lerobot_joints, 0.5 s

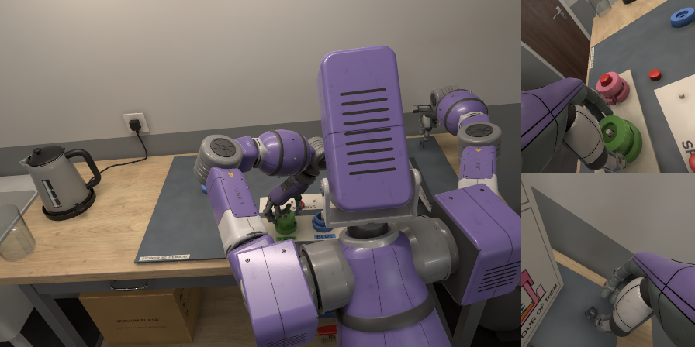R joints 120 44 -101 32 93 -50 10, 691 -502 68, 0 0 -100, 94 -35 0, 24, tips 15 27 124, 24 66 126, 6 66 125, -10 40 66. L joints 137 12 -114 98 101 -104 170, 461 73 72, 0 0 -100, 1 -100 0, 57, tips 15 -10 125, 24 -83 126, 7 -83 125, -10 -40 66. Torso joints 411. Base. Camera -369 233 855, 80 -10 -59, -22 -97 -12
{"right_j1.pos": 119.8, "right_j2.pos": 44.1, "right_j3.pos": -101.1, "right_j4.pos": 31.9, "right_j5.pos": 93.2, "right_j6.pos": -49.5, "right_j7.pos": 9.9, "right_grip.pos": 25, "right_thumb_x.pos": 15.1, "right_thumb_y.pos": 27.0, "right_thumb_z.pos": 124.4, "right_index_x.pos": 23.7, "right_index_y.pos": 66.5, "right_index_z.pos": 125.7, "right_middle_x.pos": 6.4, "right_middle_y.pos": 66.5, "right_middle_z.pos": 125.3, "right_ring_x.pos": -10.0, "right_ring_y.pos": 40.5, "right_ring_z.pos": 65.7, "left_j1.pos": 137.1, "left_j2.pos": 11.6, "left_j3.pos": -114.5, "left_j4.pos": 97.8, "left_j5.pos": 100.7, "left_j6.pos": -104.4, "left_j7.pos": 169.6, "left_grip.pos": 60, "left_thumb_x.pos": 14.9, "left_thumb_y.pos": -10.4, "left_thumb_z.pos": 124.7, "left_index_x.pos": 23.6, "left_index_y.pos": -82.8, "left_index_z.pos": 125.6, "left_middle_x.pos": 6.6, "left_middle_y.pos": -82.6, "left_middle_z.pos": 125.5, "left_ring_x.pos": -9.9, "left_ring_y.pos": -39.9, "left_ring_z.pos": 65.6, "t1.pos": 411.5, "forward.pos": 0.0, "left.pos": 0.0, "turn_left.pos": 0.0}

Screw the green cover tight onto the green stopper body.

{"right_j1.pos": 119.7, "right_j2.pos": 44.0, "right_j3.pos": -101.0, "right_j4.pos": 31.7, "right_j5.pos": 93.2, "right_j6.pos": -49.5, "right_j7.pos": 9.9, "right_grip.pos": 26, "right_thumb_x.pos": 15.1, "right_thumb_y.pos": 26.6, "right_thumb_z.pos": 124.4, "right_index_x.pos": 23.7, "right_index_y.pos": 66.5, "right_index_z.pos": 125.6, "right_middle_x.pos": 6.4, "right_middle_y.pos": 66.8, "right_middle_z.pos": 125.2, "right_ring_x.pos": -10.0, "right_ring_y.pos": 40.4, "right_ring_z.pos": 65.1, "left_j1.pos": 140.2, "left_j2.pos": 15.5, "left_j3.pos": -116.0, "left_j4.pos": 110.7, "left_j5.pos": 87.4, "left_j6.pos": -97.5, "left_j7.pos": 152.7, "left_grip.pos": 36, "left_thumb_x.pos": 15.4, "left_thumb_y.pos": -19.4, "left_thumb_z.pos": 124.3, "left_index_x.pos": 23.6, "left_index_y.pos": -76.2, "left_index_z.pos": 125.6, "left_middle_x.pos": 6.6, "left_middle_y.pos": -76.3, "left_middle_z.pos": 125.1, "left_ring_x.pos": -9.9, "left_ring_y.pos": -40.0, "left_ring_z.pos": 65.5, "t1.pos": 412.1, "forward.pos": 0.1, "left.pos": -0.1, "turn_left.pos": 0.0}
